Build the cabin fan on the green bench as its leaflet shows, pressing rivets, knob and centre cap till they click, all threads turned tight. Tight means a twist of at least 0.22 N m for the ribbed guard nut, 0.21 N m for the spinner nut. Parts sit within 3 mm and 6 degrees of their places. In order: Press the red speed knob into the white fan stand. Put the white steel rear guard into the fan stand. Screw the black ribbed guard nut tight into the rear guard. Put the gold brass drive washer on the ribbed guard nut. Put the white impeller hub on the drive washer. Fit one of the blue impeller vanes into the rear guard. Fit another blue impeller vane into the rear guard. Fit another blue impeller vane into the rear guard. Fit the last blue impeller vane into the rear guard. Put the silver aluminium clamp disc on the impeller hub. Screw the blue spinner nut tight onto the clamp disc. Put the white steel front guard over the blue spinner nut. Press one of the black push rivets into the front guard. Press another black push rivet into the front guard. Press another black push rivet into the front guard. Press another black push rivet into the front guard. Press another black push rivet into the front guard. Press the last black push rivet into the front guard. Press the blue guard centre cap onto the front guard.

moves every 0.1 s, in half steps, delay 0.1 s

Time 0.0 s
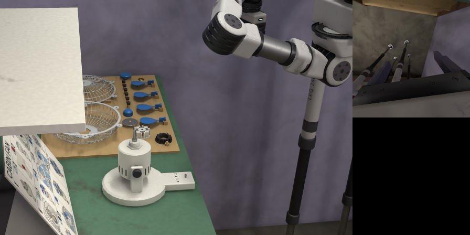C528 R561667693499600500450500587110e534625608

hold
R500494500
R500480500e500482500
R500466500e500466500
R500462500e500458500
R502472500e500470500
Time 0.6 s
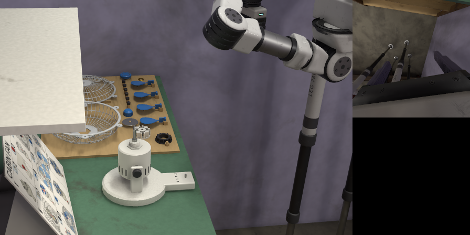C528 R561661693499600500450500587110e534619608

Re500484500
R500498500
hold
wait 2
B501499500
B504494500
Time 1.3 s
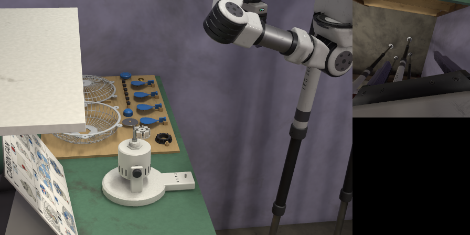C528 R561660693499600500450500587110e534617608

B510485500
B517476500
B522469500
B524466500
B524466500
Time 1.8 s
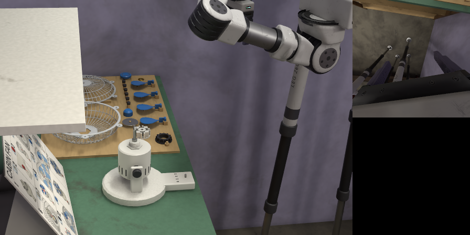C528 R549660698499600500450500587110e524617612

B521470500
B515478500
B508488500
hold
hold
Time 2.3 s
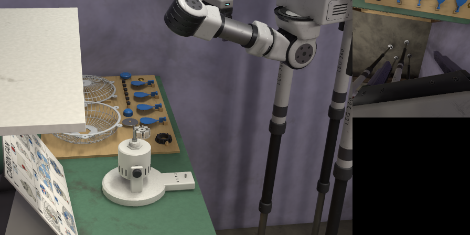C528 R536660704500600500450500587110e509617619

hold
hold
hold
hold
R491510490500502500497
R479522475500504500489
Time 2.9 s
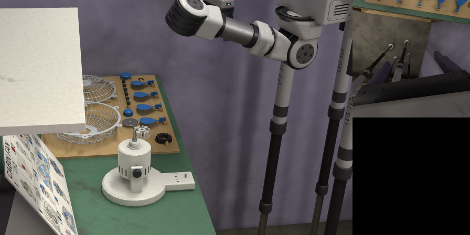C528 R536660704499600500450500587110e509618618

R460540452500506500500
R443556433500510500484e522560417
R434566421500512500500e545542396
R430570416500512500491e555540399
R428572414500512500500
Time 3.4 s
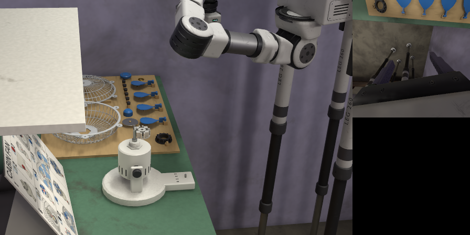C528 R525671691500600500456500590090e514628602

R428572414500512500491
R428572414500512500500
R428572414498514502492
R428572414498514502500e553550451
R426572414500512502491
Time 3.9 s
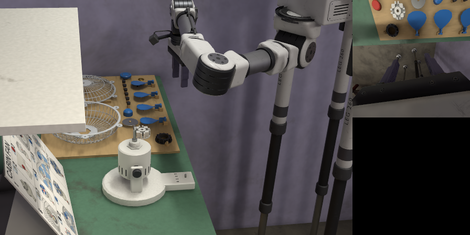C528 R504692667500600500468500595064e531647580

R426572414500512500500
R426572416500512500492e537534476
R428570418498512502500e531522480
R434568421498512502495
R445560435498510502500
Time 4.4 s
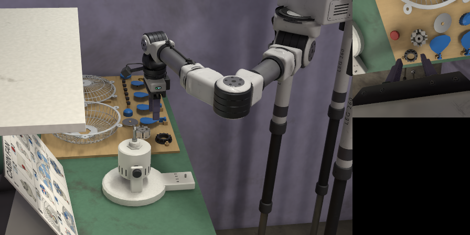C528 R485710645500600500479500598042e541656573

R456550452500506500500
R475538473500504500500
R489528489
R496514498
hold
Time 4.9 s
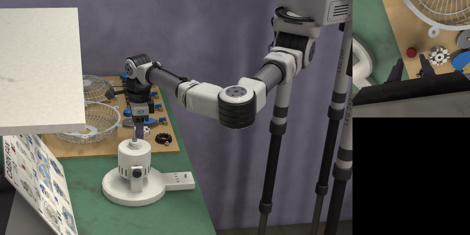C528 R478720636501600500483500599042e542661573

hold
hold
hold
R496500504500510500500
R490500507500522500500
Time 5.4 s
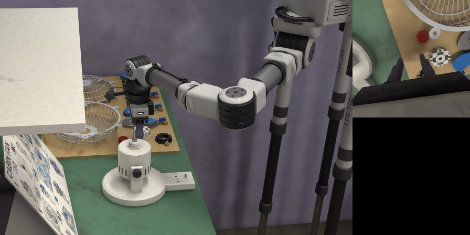C528 R477721636500600500484500599042e542661573

R481498513500540500500e479486511
R473498517500556502500
R469498518500566502500
R467498518500566500500
R471498515500558500500
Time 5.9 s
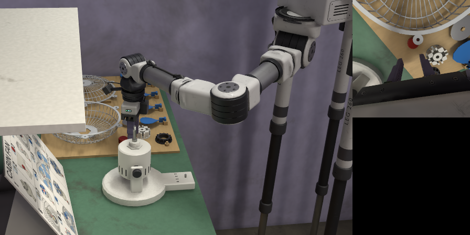C528 R472721640500600500528500596042e535659577

R477498511500546500500e481490513
R486498509500532502500e488492509
R492498506500520500500e492492506
hold
R498500500500502500500
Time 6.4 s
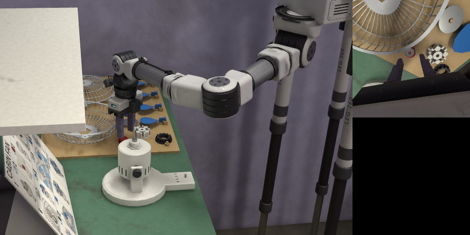C528 R467720642500600500557500582042e532657580

hold
hold
R498508502500506500500
R494516504500512500500
R492524506502518500500
R492530506502518500500
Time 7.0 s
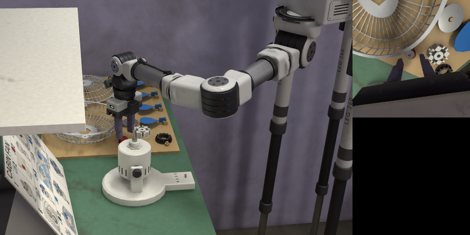C528 R466722643500600500561500579042e531658580

R496528504500512500500
R498520502498504500473
R500510502
hold
hold
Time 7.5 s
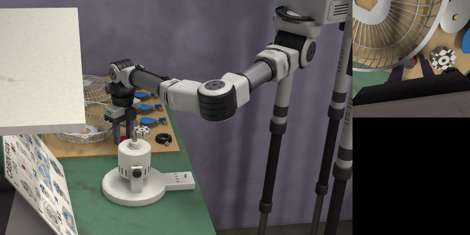C528 R465727644500600500567500574033e530661582

hold
hold
R502496498
R510486495
R518472493
R525454489
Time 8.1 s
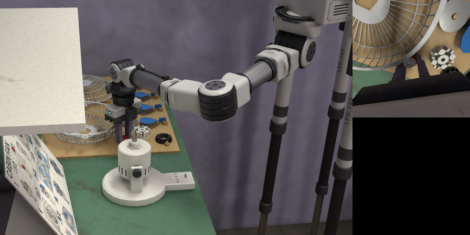C528 R467725643500600500567500574027e532660580

R529446485e525466475
R531456474502500500500
R538474460
R553486437
R570490415e595488447
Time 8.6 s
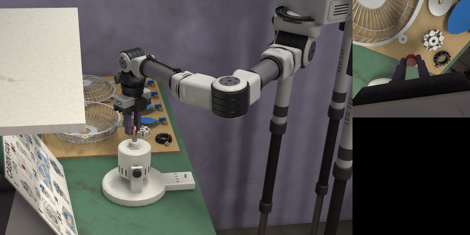C528 R474716637499600501567500574027e539655574

R583490404
R587490400
R585490398e632490461
R583492400e630488473
R581492404e623488484
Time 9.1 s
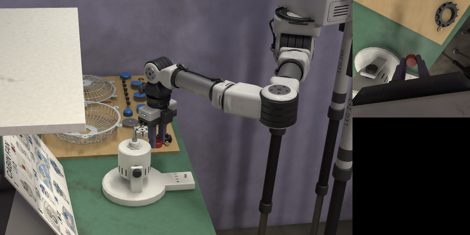C528 R497713610499600501567500574027e576652560

R577494412e619492492
R562502427500500500500e594498501
R545512448e568504503
R523520471
R511524489
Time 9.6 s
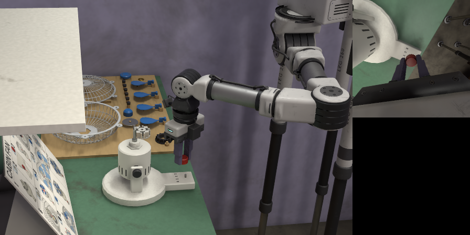C528 R513714592499600501568500574027e598652559

R502514498
R500506500
hold
hold
hold
R500508500
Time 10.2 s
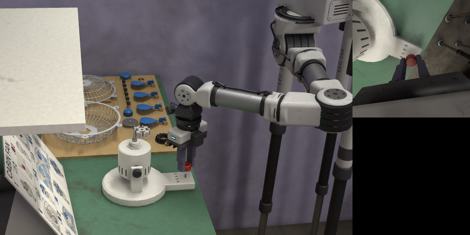C528 R513717591500600500568500574027e598653559

R502524500
R502532502
R500526502
R500518500
R500514500
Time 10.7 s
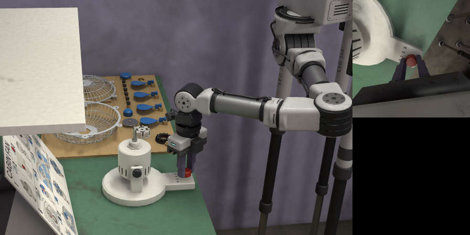C528 R513722591500600500567500574027e598656559

R500512500
R500512500
R500516500
hold
R500516502
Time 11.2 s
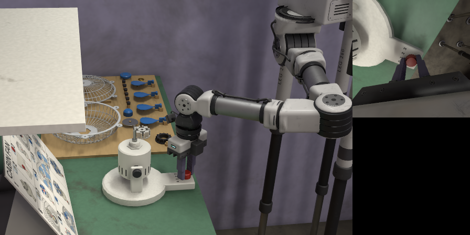C528 R513723591499600500568501574027e598657560

hold
hold
R500518502
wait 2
R500506500
R502494500500500498515
R502492500
R502492500500500500500
hold
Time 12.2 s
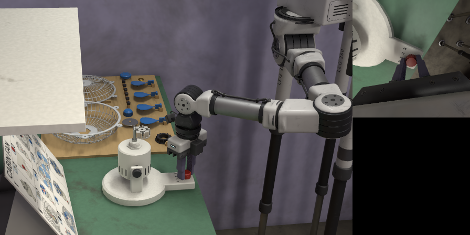C528 R514723591500600500568500574039e598657560

R500498500
hold
R500498500
R500484500
R498472502
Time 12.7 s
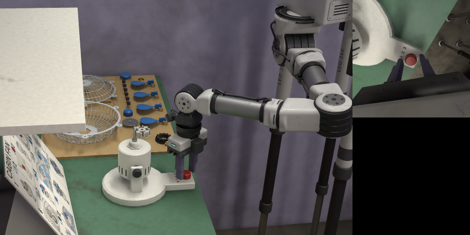C528 R514722591500600500568500574042e598657560

R489466513500504502500
R478468529498508504497
R459476556496514506500e438486497
R442486577492520506500e412488496
R431490593492526508496e392494502
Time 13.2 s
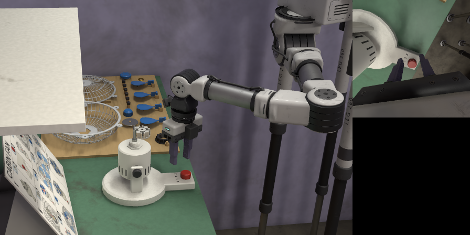C528 R508714599497600498573504568039e592653559

R429490599492526510496e385494510
R427488600491526512500e381494520
R427488600493526512500e382494528
R427488600493528512500
R427490600493528514495
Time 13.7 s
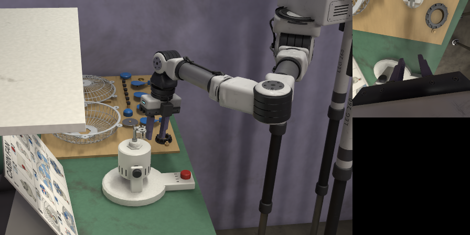C528 R487711628486599492587517546035e556651565

R425488600495526514500
R427490600495526514500e401496557
R431492597497526512500e411494560
R437496589497524512497e423494558
R448502573497518510500e442502547
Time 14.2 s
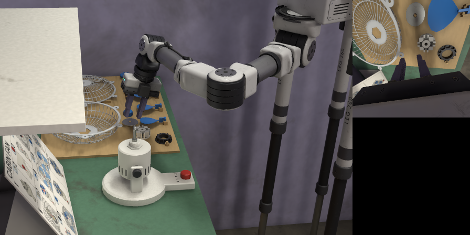C528 R469709653473596493593528524027e531650580

R457504556497514510500e456504540
R472506537500510506500e473502527
R485508521500506504500
R493504510
hold
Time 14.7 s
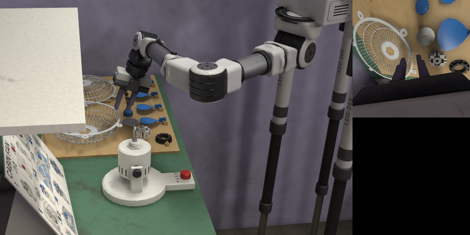C528 R462710663468595494593533517027e524651587

R500502500
hold
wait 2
R496514498500502500500
R490530497
R486544495502502500500
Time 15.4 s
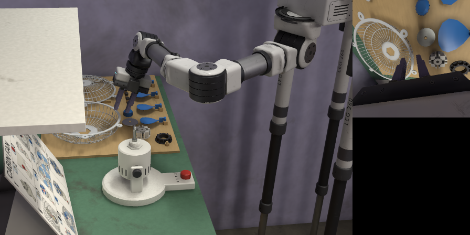C528 R462712662468595494593533516027e524652587

R488546497
R490538497
R492526500500500500473
R494514498
hold
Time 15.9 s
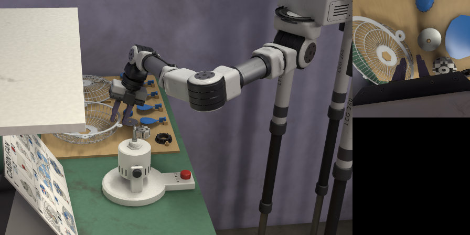C528 R459721662468595495593532516027e523657587

hold
hold
hold
hold
hold
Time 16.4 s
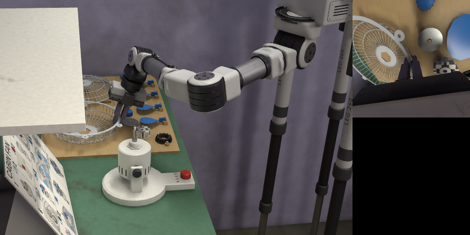C528 R459722662468595495593533516007e524658587

R500498500
R500484500e500484498
R502466500
R510444497
R522430493
R549422484
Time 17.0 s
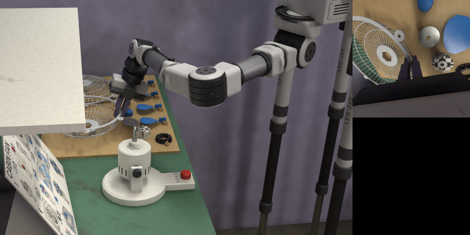C528 R461711661468595496593532516007e525652586

R575422474
R592424469
R596422467e565454451
R594422465e568452455
R590420459500500500500e578458454
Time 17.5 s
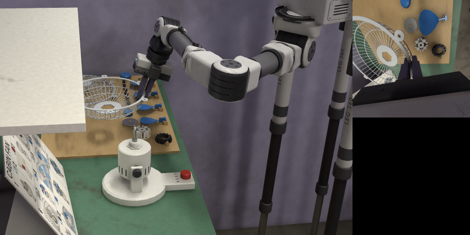C528 R481694654468595495593533516007e536644576

R573418440
R552420419
R533432402
R524446389
R522466379e624522466
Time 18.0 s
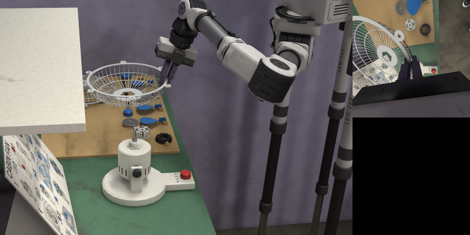C528 R496675635468595496593532515007e560638564

R522484375e621530476
R522496373e613540486
R520500375e602540493
R520500387e586532498
R519500405e566526503
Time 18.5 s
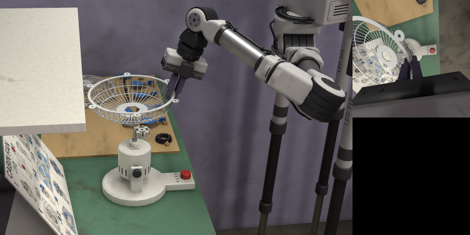C528 R502672600468595496594532515007e593648559

R514510431e546524504
R506522454e532522504
R503540478e524526503
R500552494e518532503
R500546500e514530503
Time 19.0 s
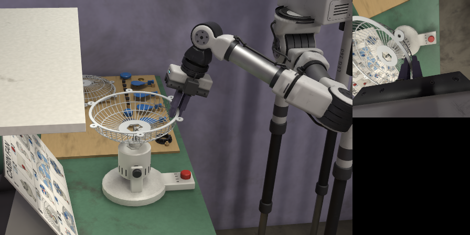C528 R504679589469595495594532516007e601654560

R500530502e508520502
R500514500
hold
hold
R500498502500500502500
hold
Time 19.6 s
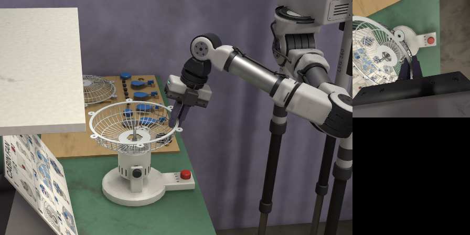C528 R504684589469595495594532516007e602657560

hold
R500508500500500504500
R500518500
R502524500500502504500
R502522502500502504500
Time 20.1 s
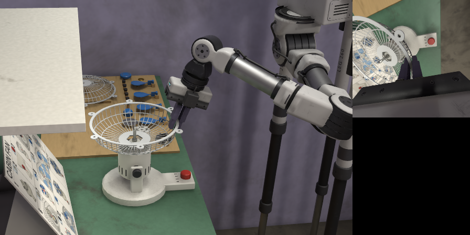C528 R504686589467594495593533516007e603659560

R502518502
R500512500
R500508500
R500504500
hold
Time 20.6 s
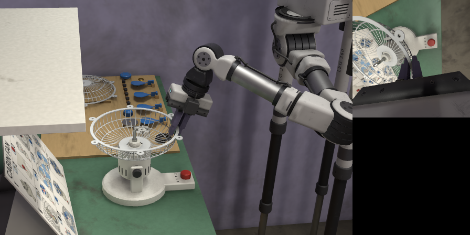C528 R504690589466594495593535515007e605662561

hold
hold
R500500500500500500517
hold
hold
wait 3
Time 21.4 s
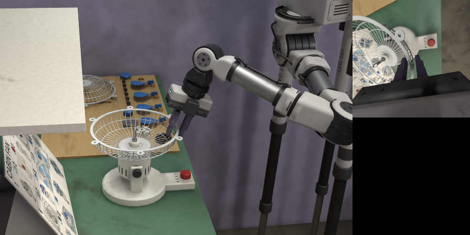C528 R504690589466594495593534515024e605662561

R502492500
R508476502
R514452503
R516430501e506458494
R511430511500498498503e490450493
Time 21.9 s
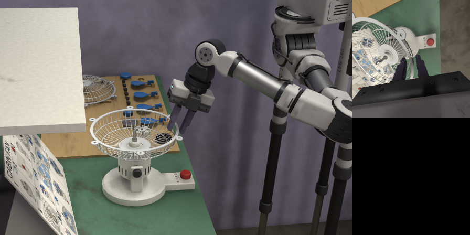C528 R506683590466594495593535515024e605657561

R501448526500492494500e470452490
R489474556503482490511e442448489
R482492587505472484500e406440491
R478508611507466480519e382440496
R478526621507464480500e367450507
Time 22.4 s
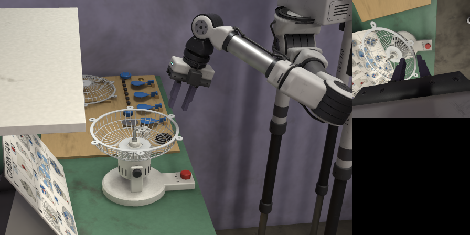C528 R505674604475596493592526530042e587643559

R478550617507464482506
R481576605509468484500
R483594591509472486505
R486604583509474488500e413540524
R486606579508476490505e421544526
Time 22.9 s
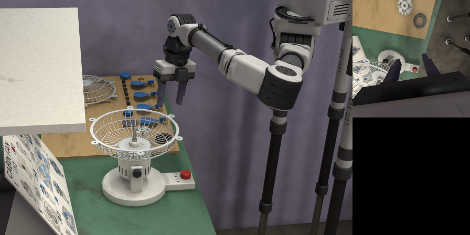C528 R500689629490599494583512554054e562642563

R488604575508478490500
R489594564508480492503
R489578552506484494500
R494560534504490496500
R499540518
